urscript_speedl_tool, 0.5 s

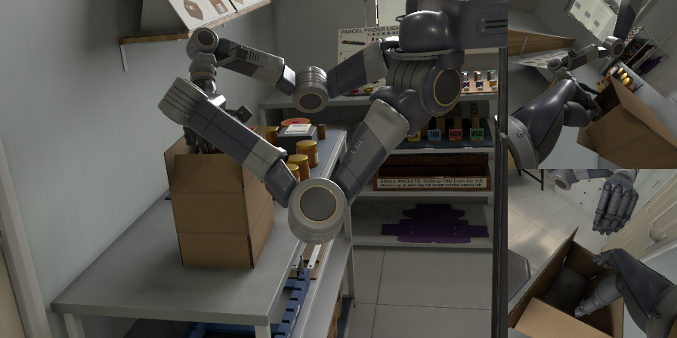R -132 398 1366, 14 99 -4, -24 0 -97, 96, tips 15 -12 123, 22 106 124, 4 106 125, -13 107 122, -28 104 102. L -120 352 1241, -8 84 53, -27 49 -83, 0, tips 13 -50 121, 23 -48 125, 3 -54 126, -12 -51 122, -27 -53 109. Base. Camera 668, -4 33 94, 99 11 0

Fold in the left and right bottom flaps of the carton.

speedl(in_tool([0.000, 0.001, 0.000, 0.00, 0.00, 0.00]), a=5) # right
rq_move(0) # right
set_thumb([0.000, 0.000, 0.000]) # right
set_index([0.000, 0.000, 0.000]) # right
set_middle([0.000, 0.000, 0.000]) # right
set_ring([0.000, 0.000, 0.000]) # right
set_little([0.000, 0.000, 0.000]) # right
speedl(in_tool([0.132, -0.127, 0.040, -0.59, -0.76, 0.27]), a=5) # left
rq_move(255) # left
set_thumb([-0.003, 0.011, 0.003]) # left
set_index([0.001, -0.007, 0.001]) # left
set_middle([-0.001, -0.004, 0.002]) # left
set_ring([0.000, 0.000, 0.000]) # left
set_little([0.000, 0.000, 0.000]) # left
set_base([0.000, 0.000, 0.000])
